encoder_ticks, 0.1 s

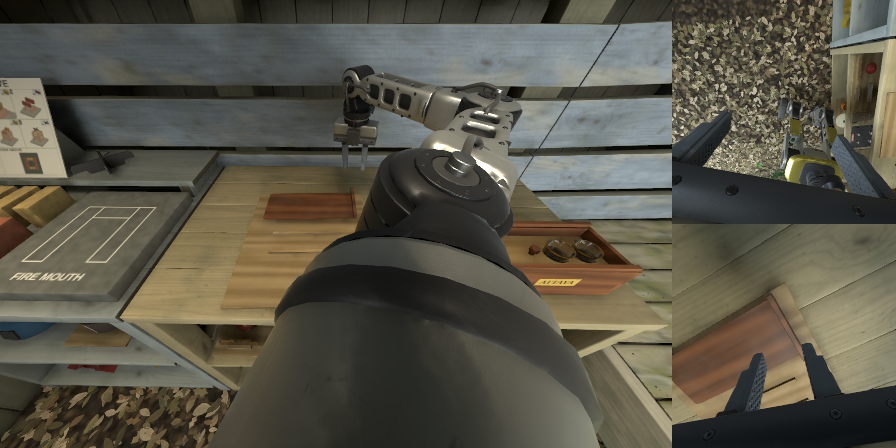R joints 101 108 -97 82 -94 93 58, 224 -658 161, -1 0 -100, -100 -9 1, 40. L joints 156 42 -118 84 -46 115 -141, 361 258 506, 0 0 -100, 0 -100 0, 110. Torso joints 421. Base. Head -70 44. Camera 68 -77 498, 25 -68 -70, -94 -34 0
3198,3281,941,2976,977,3107,2708,40,3819,2530,705,3002,1526,3353,448,110,421,0,0,2048,1252,2549

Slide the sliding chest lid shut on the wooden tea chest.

3222,3295,904,2991,972,3088,2617,40,3819,2529,705,3002,1525,3353,448,110,421,0,0,2048,1253,2549
